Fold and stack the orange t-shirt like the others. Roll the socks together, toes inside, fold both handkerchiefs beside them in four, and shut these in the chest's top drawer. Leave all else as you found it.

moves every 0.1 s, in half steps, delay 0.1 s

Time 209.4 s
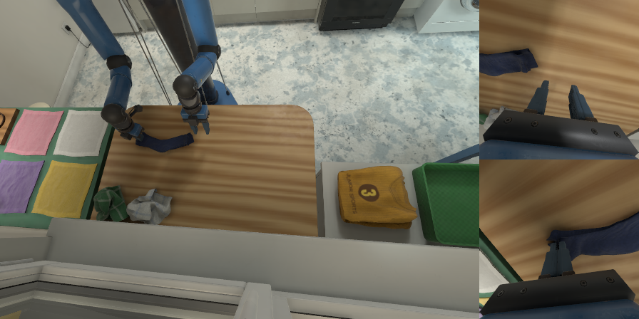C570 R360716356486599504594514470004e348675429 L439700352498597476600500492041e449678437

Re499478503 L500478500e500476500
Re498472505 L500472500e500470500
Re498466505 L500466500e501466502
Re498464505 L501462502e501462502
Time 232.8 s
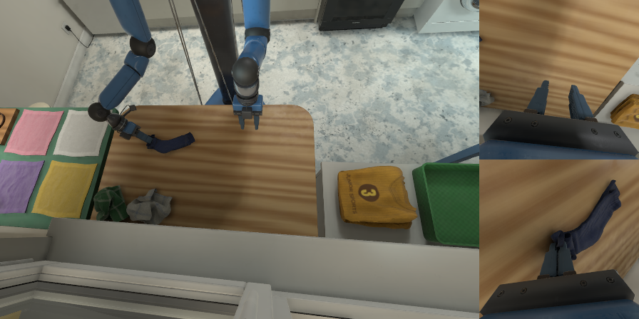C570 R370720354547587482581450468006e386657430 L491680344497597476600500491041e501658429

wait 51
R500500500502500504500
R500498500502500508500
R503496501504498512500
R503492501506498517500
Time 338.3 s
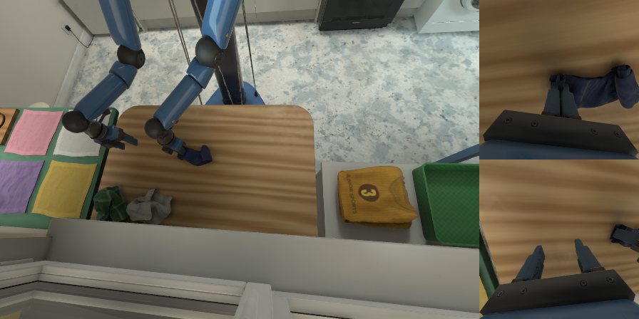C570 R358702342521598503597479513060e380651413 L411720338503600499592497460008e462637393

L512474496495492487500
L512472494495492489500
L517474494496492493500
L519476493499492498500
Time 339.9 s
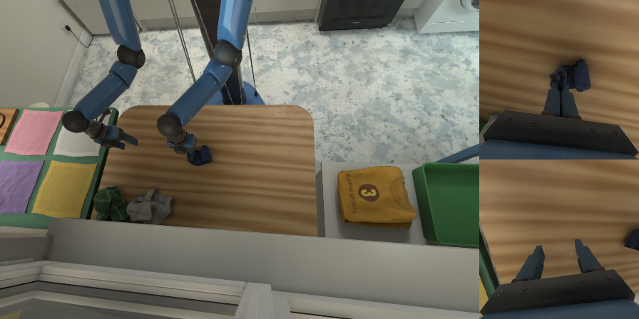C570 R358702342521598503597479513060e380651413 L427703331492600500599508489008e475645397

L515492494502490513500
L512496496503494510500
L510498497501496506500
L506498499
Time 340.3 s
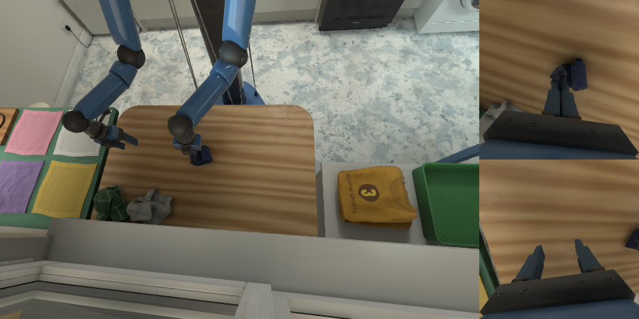C570 R358702342521598503597479513060e380651413 L430702330483599501598517495008e480647398

hold
L500500500
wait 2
L503498501501498502500
L504496500500496504500
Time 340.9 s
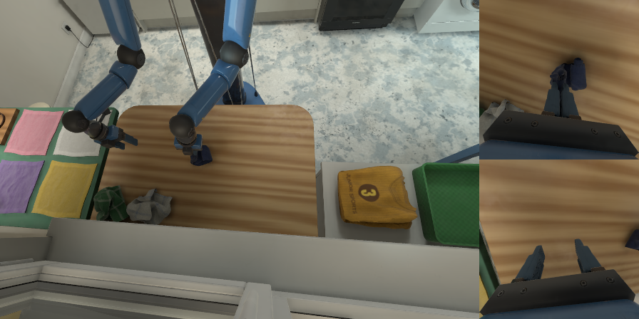C570 R358702342521598503597479513060e380651413 L430702330483599501598517496008e481647398

L505494502498492505500
L508490503499488507500
L511490503500484509500
L511488503499482512500
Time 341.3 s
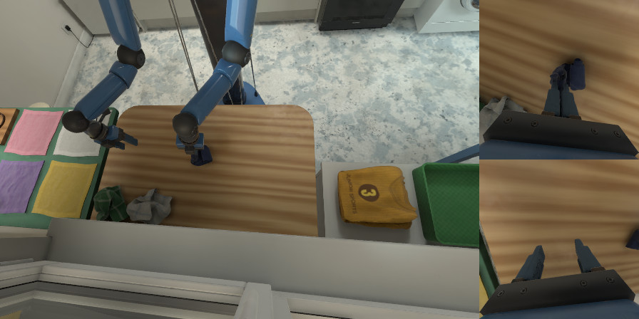C570 R358702342521598503597479513060e380651413 L432700330479598499598521502008e483649400

L513490503498482514500
L514492502498482514500
L513496504498484514500
L513498504497488513500
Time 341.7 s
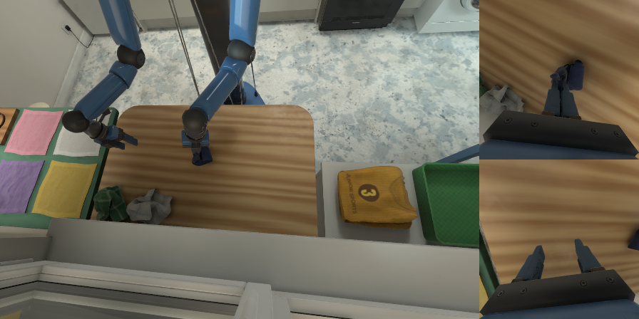C570 R358702342521598503597479513060e380651413 L434698331470595495594530514008e487651405

L515500503497490513500
L516502505496492513500
L513502504496492513500
L513502504497490513500
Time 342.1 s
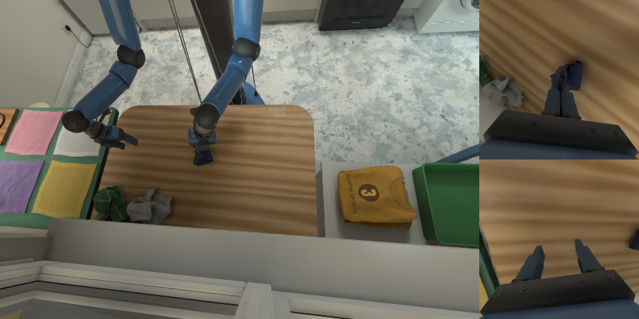C570 R358702342521598503597479513060e380651413 L438698331461592490589540521008e492654410

L513502504497492513500
L511502503497494511500
L508502503499496507500
L505502502500496504500
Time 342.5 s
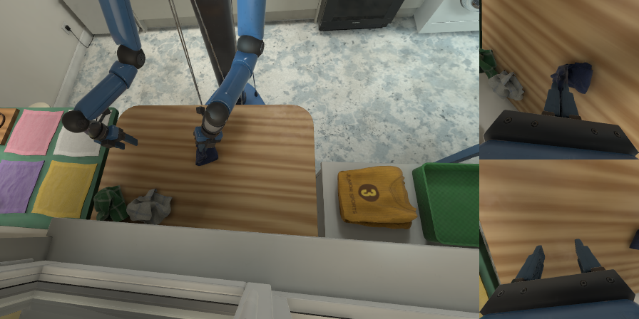C570 R358702342521598503597479513060e380651413 L440699332454588486584548525008e495656415

hold
hold
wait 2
L501498502
L501496502499500498500
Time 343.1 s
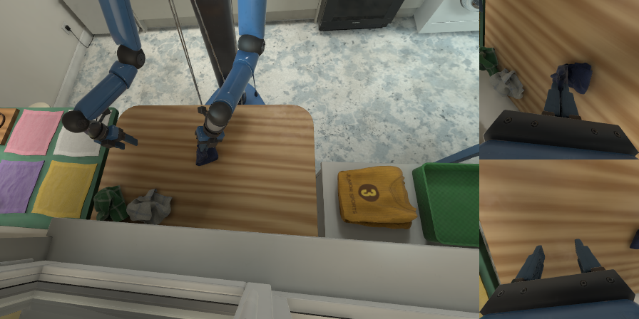C570 R358702342521598503597479513060e380651413 L441699332452587485582550527008e495656416

L500492500501498497500
L500490500501498497500
L500488500502498495500
L499486503502496495500
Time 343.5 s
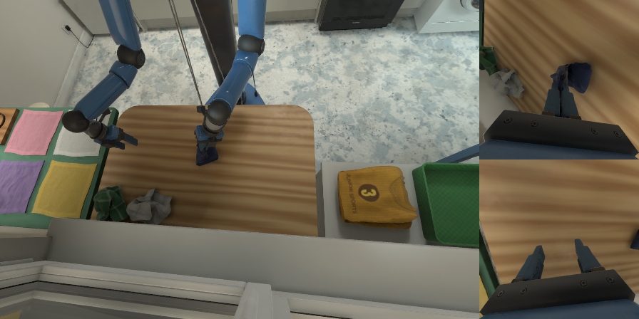C570 R358702342521598503597479513060e380651413 L441698333454587485583549527008e495656416

L499486503502496495500
L501490502
L501492502501500497500
hold
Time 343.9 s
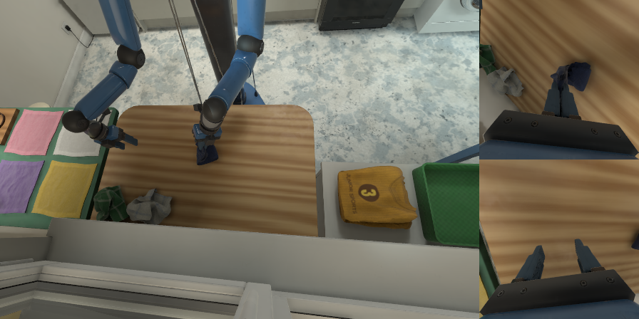C570 R358702342521598503597479513060e380651413 L441695333458589485584545529008e494656415

L500498500502498499500
hold
L500498500500500500500
hold
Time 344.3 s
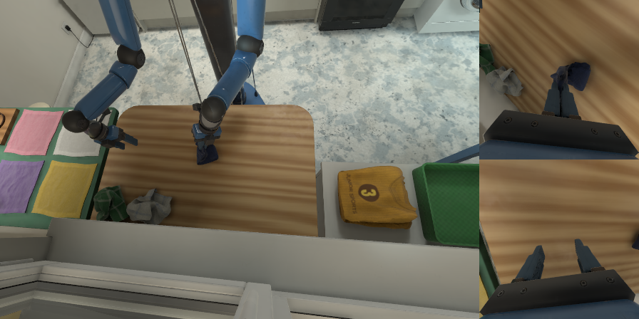C570 R358702342521598503597479513060e380651413 L441694333459590485585544530008e494655415

hold
L502502504498500501500
L505502504496502500500
L506504508492504502500
L507504510487504502500
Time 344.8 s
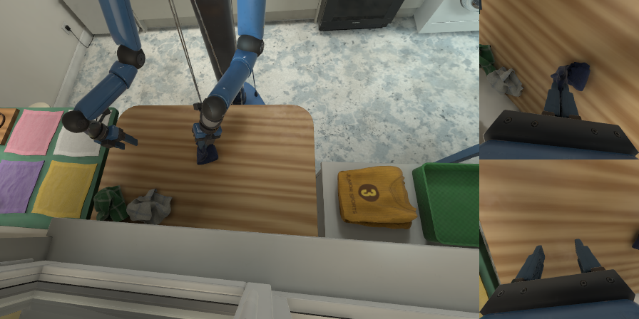C570 R358702342521598503597479513060e380651413 L442695333459590484585544529008e495656416

L511506512485506501500
L512506514483508502500
L512506514481508503500
L512508514481508503500
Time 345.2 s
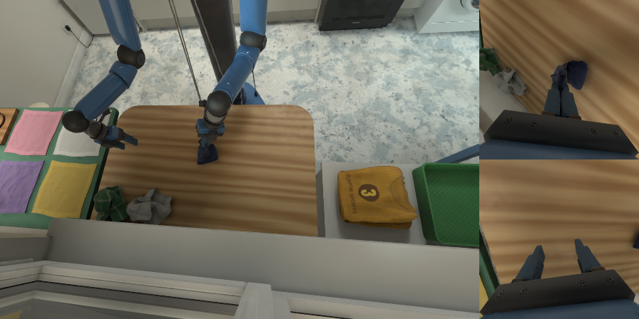C570 R358702342521598503597479513060e380651413 L444696336456587477585548520008e498657423

L512508514483508502500
L512506514484508504500
L514508513485506506500
L514510511488504506500
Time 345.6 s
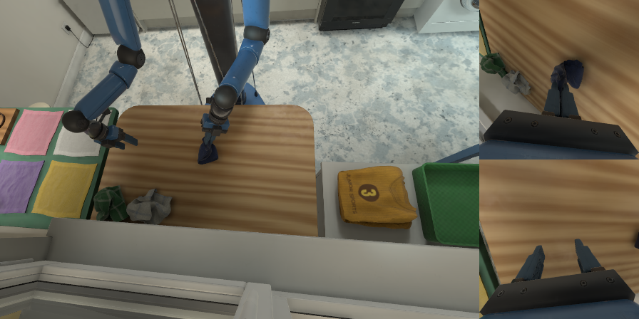C570 R358702342521598503597479513060e380651413 L446698339453582468585552508008e501658432

L513512507494502510500
L513514504498498514500
L514514502501496515500
L514514502503498514500
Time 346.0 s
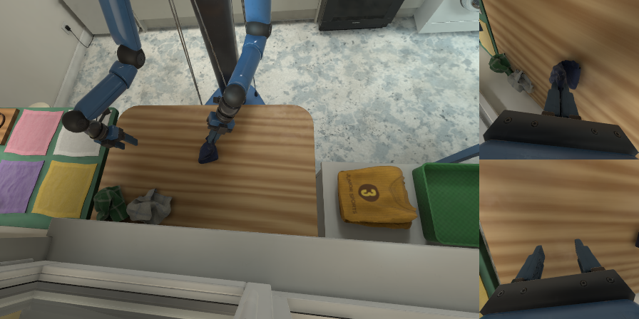C570 R358702342521598503597479513060e380651413 L450700341446577465581558504008e503658438

L514514502503498514500
L515514499501498515500
L515516499501498515500
L514516502503496514500
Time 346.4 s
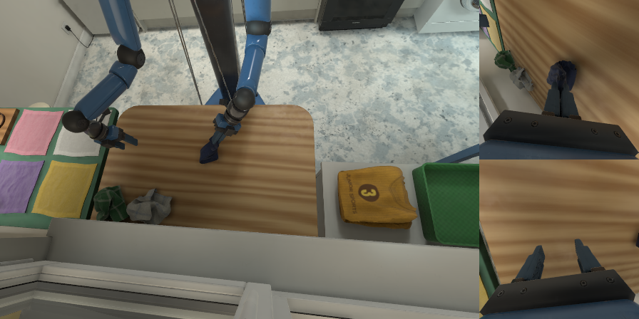C570 R358702342521598503597479513060e380651413 L453704341439571465574567506008e503658440

L512516501505496513500
L509518500504498512500
L509520500504498512500
L509520500504498512500
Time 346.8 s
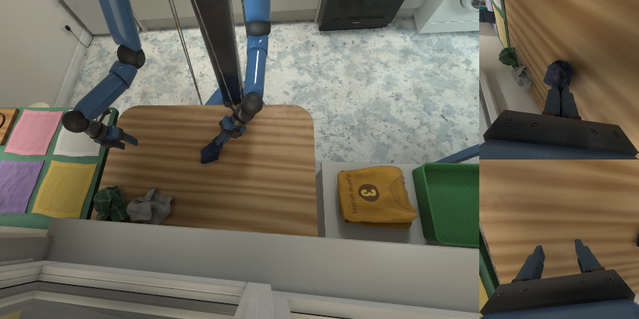C570 R358702342521598503597479513060e380651413 L455707341433565465567574510008e503658440

L509520500504498512500
L506520499505498511500
L506520499507496510500
L504518500507498510500
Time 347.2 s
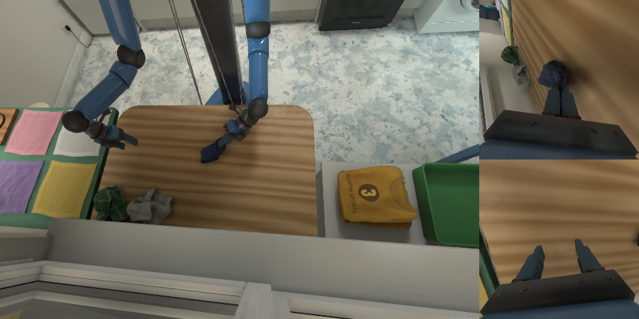C570 R358702342521598503597479513060e380651413 L457712341428560466560579513008e502658438

L504518500507498510500
L503516501508498507500
L503512501
L502508499503500501500
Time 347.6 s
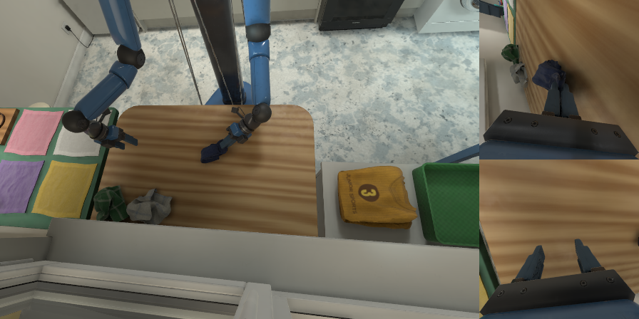C570 R358702342521598503597479513060e380651413 L458716341424557469554582519008e502658435

hold
hold
hold
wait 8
L500500500501500502497
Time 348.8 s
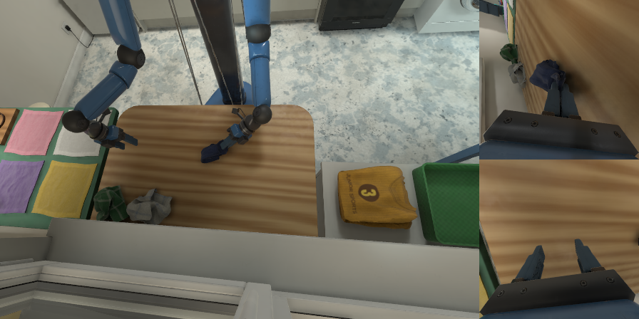C570 R358702342521598503597479513060e380651413 L458717340424558469554582520008e502658434

L500502500501500502510
hold
L500502500500500500508
L498500501
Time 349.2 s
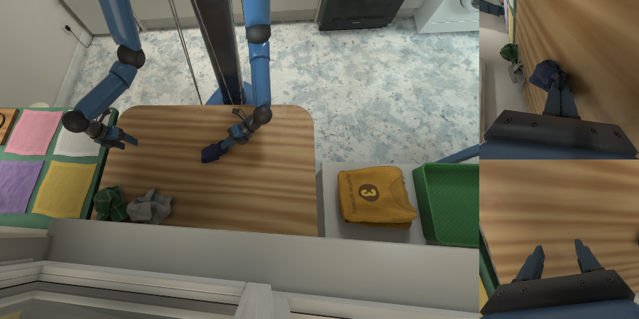C570 R358702342521598503597479513060e380651413 L458718340424557469554582520007e502658434

L496496500500500500509
L497494499
L497494499500500500507
L503492501
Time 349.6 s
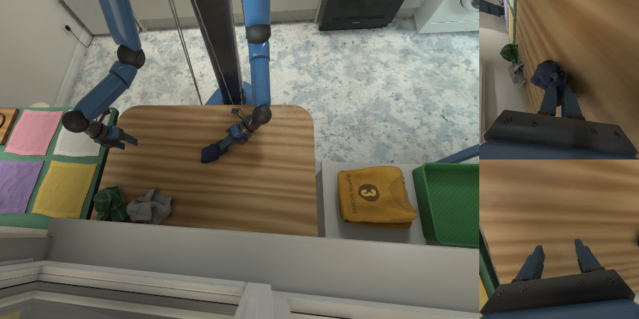C570 R358702342521598503597479513060e380651413 L458717340424557469554582520016e502658434

L508490503
L512488505
L514488506
L514488506
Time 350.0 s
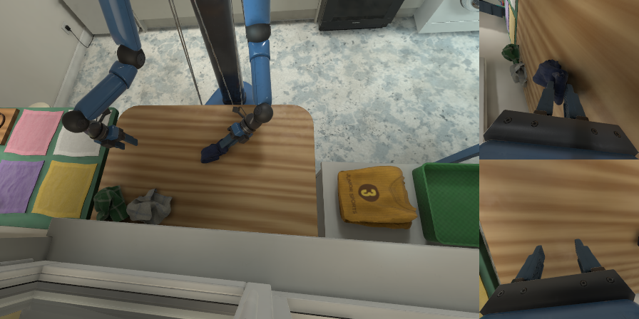C570 R358702342521598503597479513060e380651413 L459715341424557469554582520023e502658435

L514490506
L513490504
L510490506
L507494505
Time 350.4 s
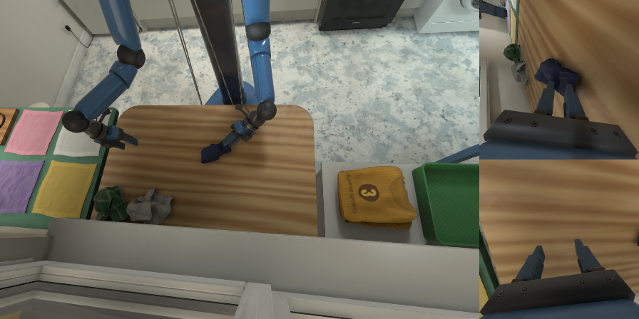C570 R358702342521598503597479513060e380651413 L462713342424557470554582520023e502658437

L505496502
hold
hold
hold
R515500499501500502503 L504498500499500498500
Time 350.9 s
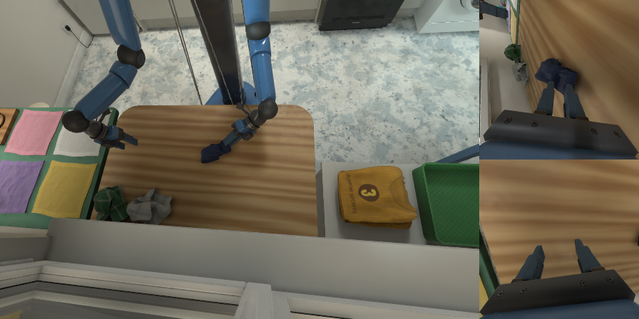C570 R358702342521598503597479513060e380651413 L463712342424557469554582520023e502658438

R533498499499500503505 L511494499500502496503
R546498497 L515492499504506494500
R554498495499498503503 L519490497504508491505
R564496494500498504500 L521490496504508487500
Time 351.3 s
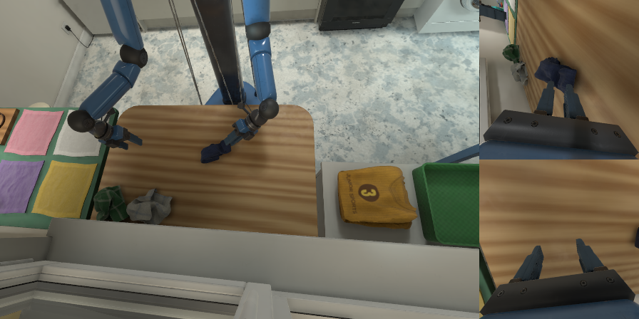C570 R364702342520598502597480513065e383652414 L465711342425560472556580520023e502658437

R572496495500498504503 L522488495503510485507
R575496493499498503500 L525488496503512485500
R580496493499498503503 L528486497505512484500
R582496494500496504500 L528486497505510484500
